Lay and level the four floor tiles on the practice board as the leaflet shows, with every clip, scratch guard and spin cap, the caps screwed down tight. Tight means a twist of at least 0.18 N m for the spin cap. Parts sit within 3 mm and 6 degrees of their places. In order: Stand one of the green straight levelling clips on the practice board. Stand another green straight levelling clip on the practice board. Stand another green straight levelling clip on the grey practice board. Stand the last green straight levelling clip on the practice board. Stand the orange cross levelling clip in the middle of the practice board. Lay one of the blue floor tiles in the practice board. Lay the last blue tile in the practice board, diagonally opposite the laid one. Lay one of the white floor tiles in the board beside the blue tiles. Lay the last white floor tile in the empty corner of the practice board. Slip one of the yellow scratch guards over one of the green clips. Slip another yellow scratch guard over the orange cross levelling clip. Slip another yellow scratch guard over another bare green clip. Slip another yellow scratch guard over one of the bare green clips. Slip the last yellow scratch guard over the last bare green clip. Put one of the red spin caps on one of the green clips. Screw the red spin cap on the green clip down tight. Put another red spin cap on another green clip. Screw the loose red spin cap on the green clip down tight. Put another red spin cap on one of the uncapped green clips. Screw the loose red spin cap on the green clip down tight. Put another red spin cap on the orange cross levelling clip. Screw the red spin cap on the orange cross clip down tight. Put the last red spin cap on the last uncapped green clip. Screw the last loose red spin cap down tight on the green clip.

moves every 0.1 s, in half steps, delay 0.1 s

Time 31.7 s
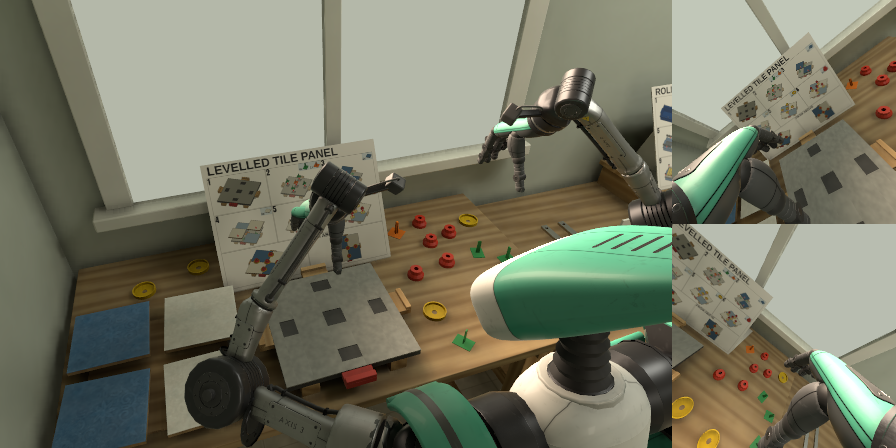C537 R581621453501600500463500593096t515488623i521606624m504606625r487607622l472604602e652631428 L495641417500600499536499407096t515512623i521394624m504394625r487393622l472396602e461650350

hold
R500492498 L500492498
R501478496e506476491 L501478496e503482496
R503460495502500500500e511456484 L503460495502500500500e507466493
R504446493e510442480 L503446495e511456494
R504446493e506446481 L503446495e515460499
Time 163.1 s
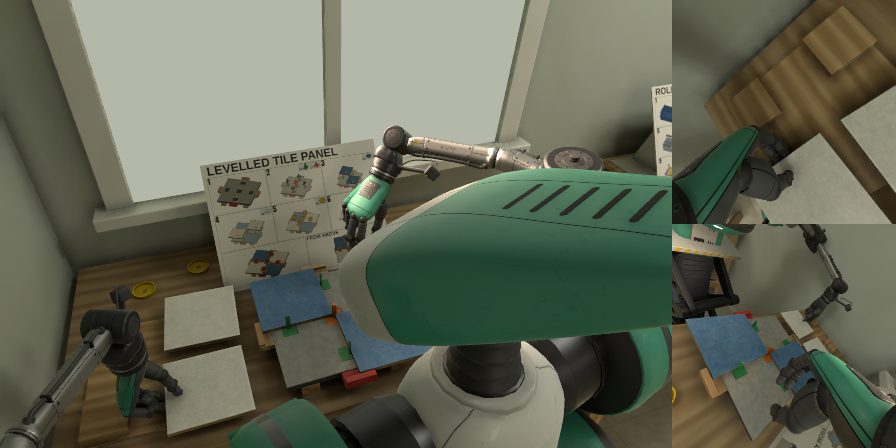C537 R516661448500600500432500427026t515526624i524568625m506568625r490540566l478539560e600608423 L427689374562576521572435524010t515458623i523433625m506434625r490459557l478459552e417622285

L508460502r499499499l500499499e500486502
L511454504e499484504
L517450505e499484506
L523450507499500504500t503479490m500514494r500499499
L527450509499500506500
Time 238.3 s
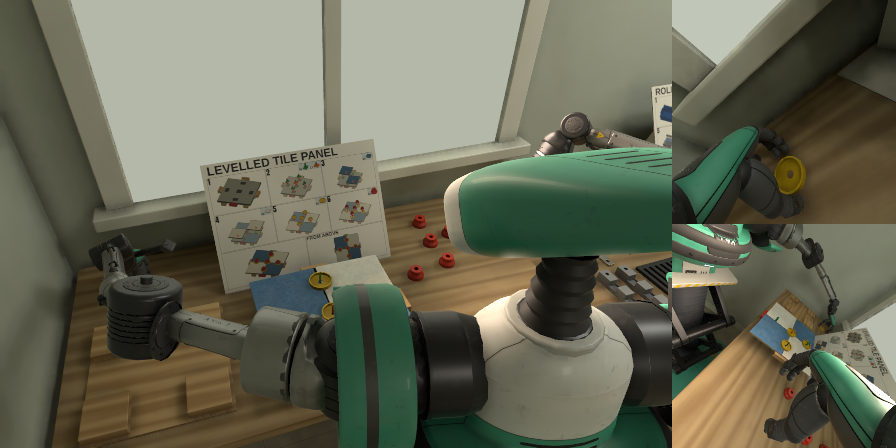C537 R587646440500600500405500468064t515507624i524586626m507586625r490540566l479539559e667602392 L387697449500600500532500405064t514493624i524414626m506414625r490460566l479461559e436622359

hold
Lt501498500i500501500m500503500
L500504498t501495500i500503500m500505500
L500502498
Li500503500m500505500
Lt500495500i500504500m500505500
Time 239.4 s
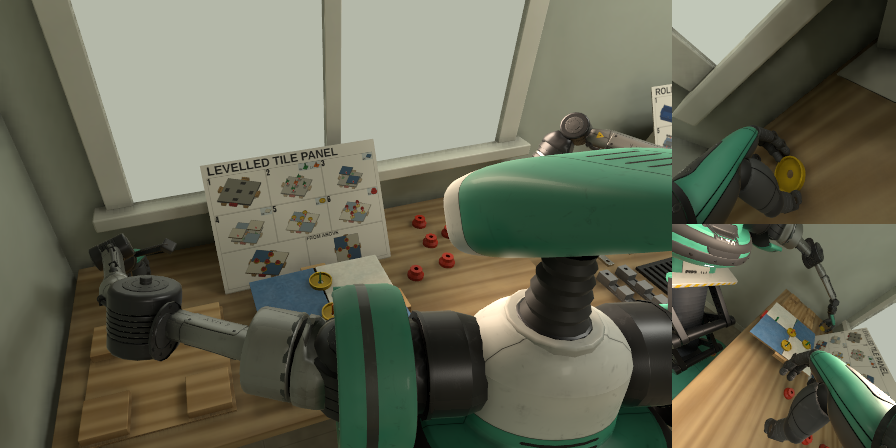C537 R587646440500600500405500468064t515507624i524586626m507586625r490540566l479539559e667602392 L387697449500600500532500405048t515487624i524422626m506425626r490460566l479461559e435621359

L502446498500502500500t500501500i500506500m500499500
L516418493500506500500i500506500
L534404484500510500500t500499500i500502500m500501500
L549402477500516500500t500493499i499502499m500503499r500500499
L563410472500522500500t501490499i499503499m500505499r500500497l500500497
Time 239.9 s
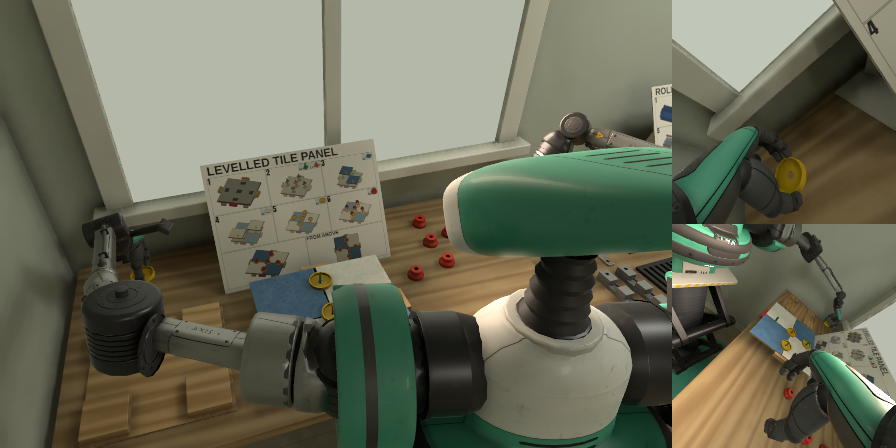C537 R587646440500600500405500468064t515507624i524586626m507586625r490540566l479539559e667602392 L393677446499600500525500403047t515488624i524427626m506425626r490460566l479461559e432617347

L574422468498526498500
L583434463498528498500i500505499r500500497l501500497
L591448461498532500500m500504499r500500497l501499498
L598464456498534500500l501499498
L603480455498536498500r500500497l500500498e506520450
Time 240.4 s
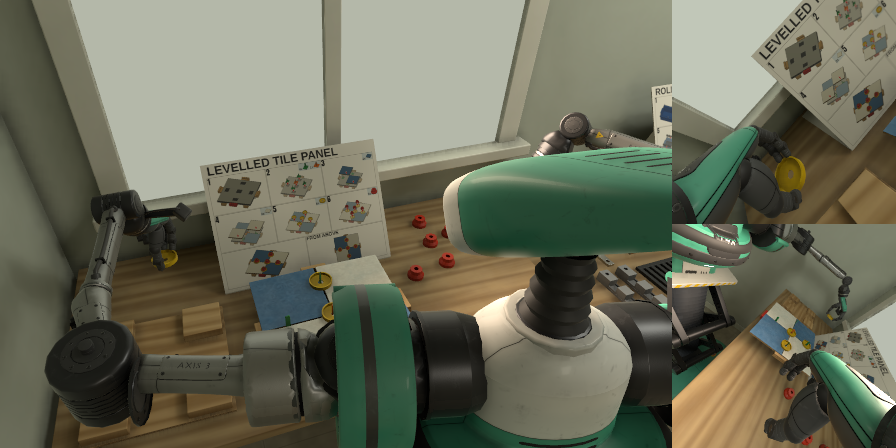C537 R587646440500600500405500468064t515507624i524586626m507586625r490540566l479539559e667602392 L415662437499600500499500400045t515487624i524427625m506426625r490460561l479460555e432619331

L605492456498536498500l500500498e507526454
L607500456498536498500e506522460
L607500456498536498500r500499498l500499499
L605506454498536498500
L605508456498536498500
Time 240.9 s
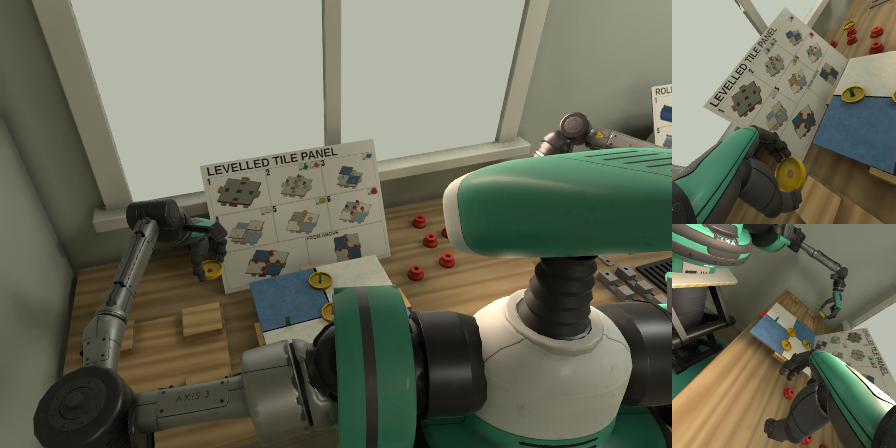C537 R587646440500600500405500468064t515507624i524586626m507586625r490540566l479539559e667602392 L442661425499600500468500405045t515487624i524427625m506426625r490459558l479459553e433624320

L605518456498536498500r499499499
L602528457498536498500e507512477
L596542458498534498500e506514479
L591550461500532498500e506508489
L576550466498526500500e502500490
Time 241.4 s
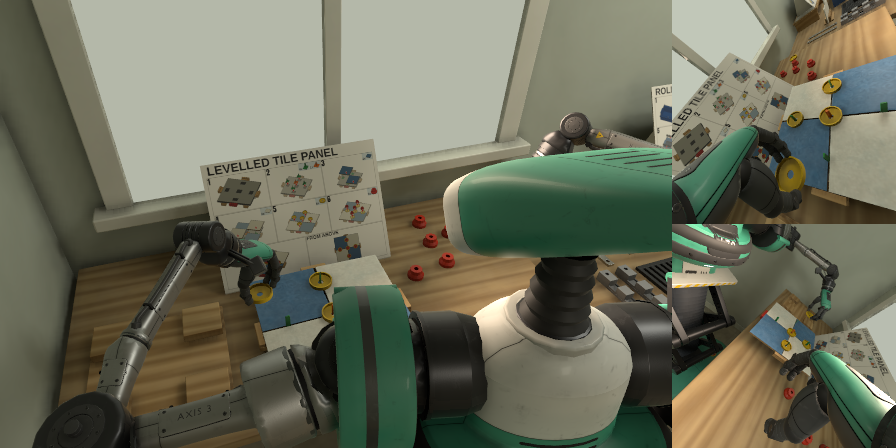C537 R587646440500600500405500468064t515507624i524586626m507586625r490540566l479539559e667602392 L468669414500600500441500419045t515487624i524427625m506426625r490458558l478459553e435627314

L556538476500520500500e501498496
L531522486e501500496
L511506496500504498500e500502498
hold
hold
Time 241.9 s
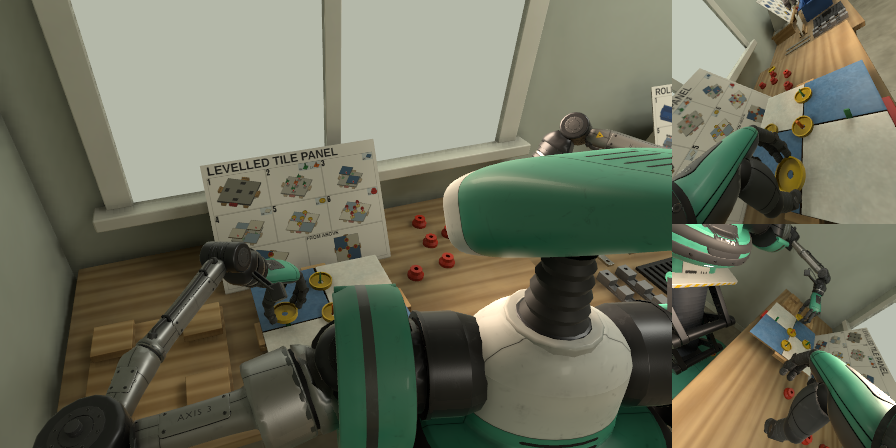C537 R587647440500600500405500468064t515507624i524586626m507586625r490540566l479539559e667603392 L475675411500600500434500425045t515487624i524427625m506426625r490458558l478459553e435627314

L506498501
L510502502
L508510502
L504516501
L500522500
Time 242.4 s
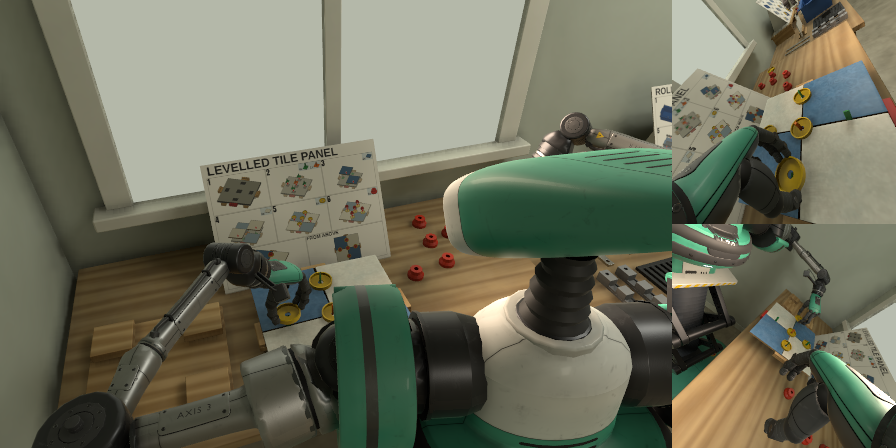C537 R587646440500600500405500468064t515507624i524586626m507586625r490540566l479539559e667602392 L477676411500600500434500425045t515487624i524427625m506426625r490458558l478459553e435627315

L500526500
L500524500
L500520500
L500514500
L500510500
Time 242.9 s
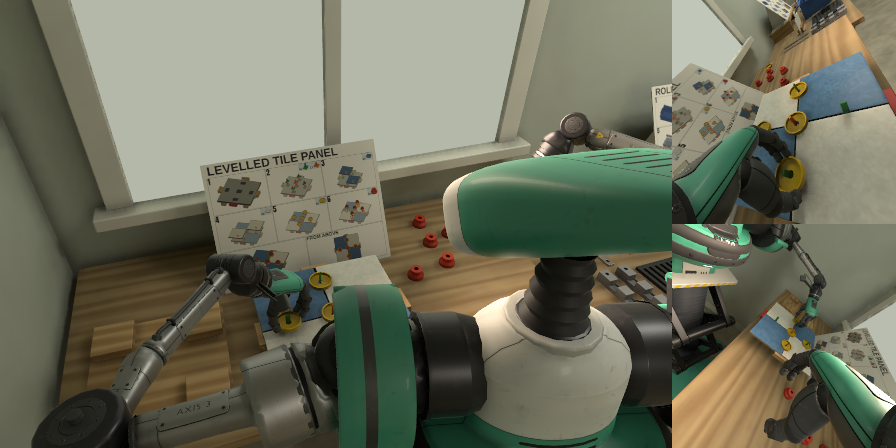C537 R587646440500600500405500468064t515507624i524586626m507586625r490540566l479539559e667602392 L477682411500600500434500425045t515487624i524427625m506426625r490458558l478459553e435626315

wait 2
L500500500
hold
Lt500494500i499503500
Lt500498500i500501500m500501500
Lt500501500i500499500m500499500
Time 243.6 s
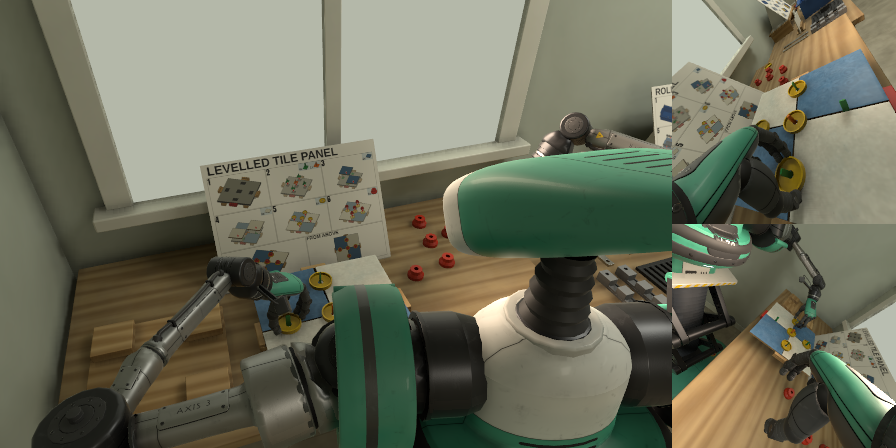C537 R587646440500600500405500468064t515507624i524586626m507586625r490540566l479539559e667602392 L477683411500600500434500425046t515487624i524427626m506426625r490458558l478459553e435626315

Lt500501500i500499500m500498500
Lt500502500i500498500m500498500
Lt500502500i500497500m500497500
Lt500505500i500493500m500493500r500500501l500500501
Lt500506500i500489500m500490500r500502503
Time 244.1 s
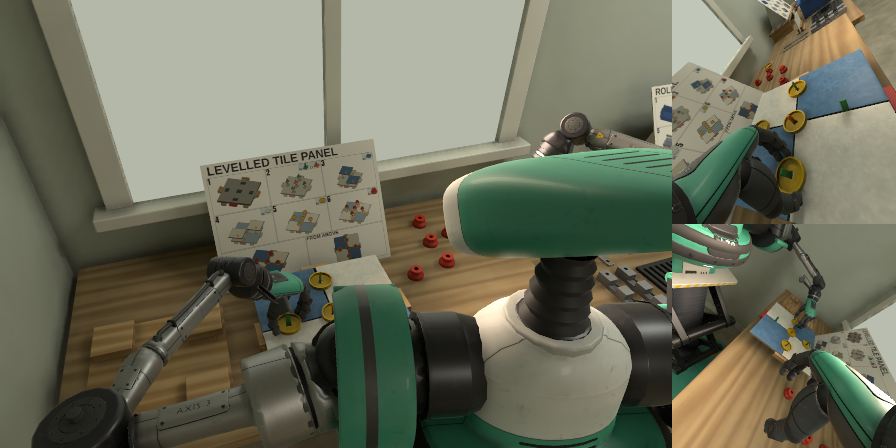C537 R587646440500600500405500468064t515507624i524586626m507586625r490540566l479539559e667602392 L477683411500600500434500425054t515490624i524423626m506421625r490458558l478459553e435626315

Lt500503500r500501506l501503503
Lm500496500l501502504
Lt500499500r500500504
Li499500500
L500496498r500500502l500500502
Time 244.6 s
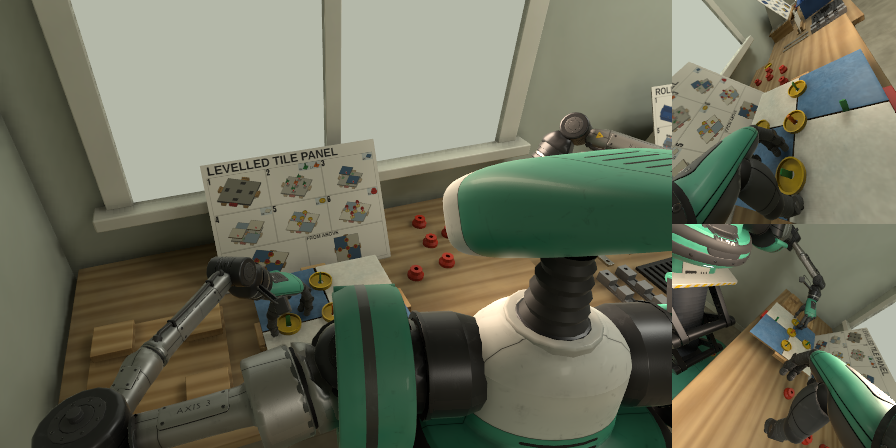C537 R587646440500600500405500468064t515507624i524586626m507586625r490540566l479539559e667602392 L477683411500600500434500425064t515493624i524414626m506414625r490460564l479461557e435626315

L500474498
L500450500
L500438500l501500501
L500442500498500500500e500506502
L500464500
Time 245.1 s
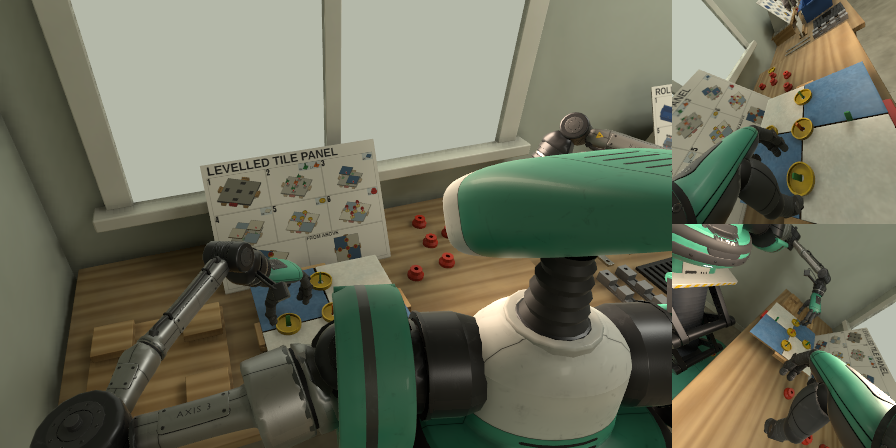C537 R587646440500600500405500468064t515507624i524586626m507586625r490540566l479539559e667602392 L477671411500600500434500425064t515493624i523414626m506414625r490460566l479461559e435626315

L500486500
hold
hold
R501502504500490500500
R502504509500480500500
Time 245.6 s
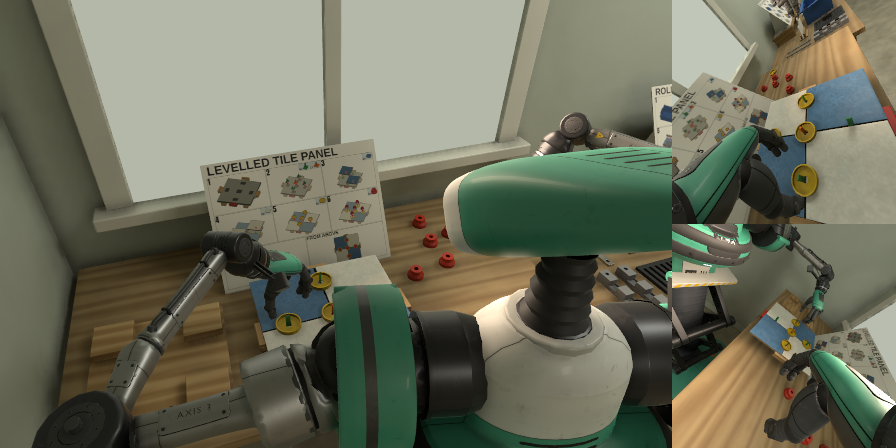C537 R587647440500600500406500466064t515507624i524586626m507586625r490540566l479539559e667602392 L477670411500600499434500425064t515493624i523414626m506414625r490460566l479461559e435627315

R502508513500474500500
R503508515500470500500
R503510515500466500500
R505510515500462500500
R505512517500462498500
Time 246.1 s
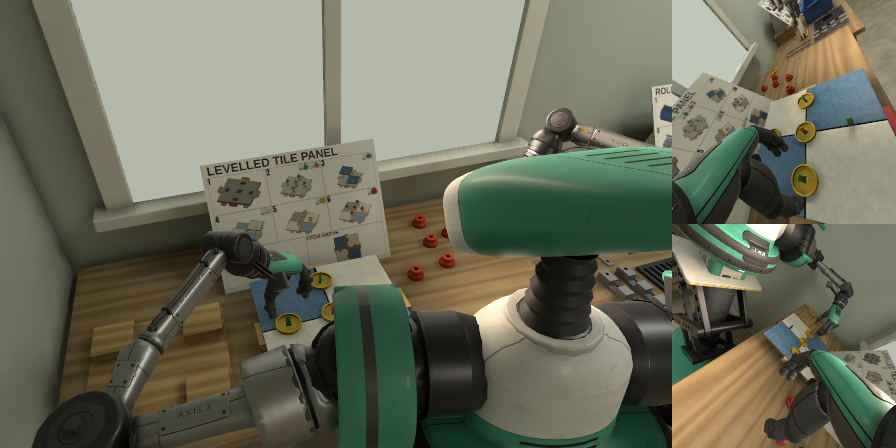C537 R588649444499600500420499440064t515507624i524586626m507586625r490540566l479539559e660604399 L477670411500600499434500425064t515493624i523414626m506414625r490460566l479461559e435627315

R505510517500462498500
R505510517500460498500
R505510517500460500500
R503512517500460500500
R505512517500460498500
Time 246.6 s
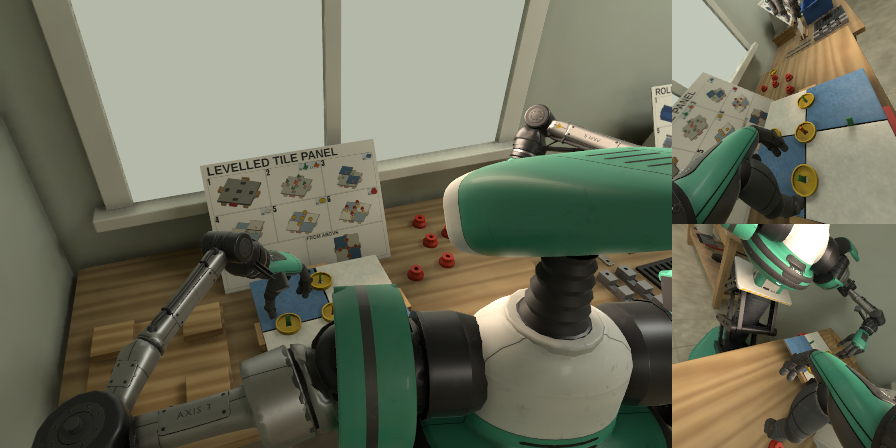C537 R589652449499600500446499416064t515507624i524586626m507586625r490540566l479539559e649605406 L477670411500600499434500425064t515493624i523414626m506414625r490460566l479461559e435627315

R505510517500462498500
R505510517500462498500
R503512517500460500500
R505512517500460500500
R505512517502460498500e456488514
